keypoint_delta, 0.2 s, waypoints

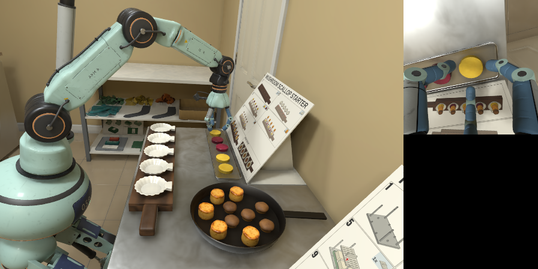R 87 421 1014, 0 100 0, 65 0 76, 56, tips 0 -36 146, 31 18 147, -31 18 147. Base. Camera 466, 3 42 91, 100 -7 0

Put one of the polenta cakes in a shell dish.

R500520500498499497504499504t500500500i500500500m499500500 B500500500
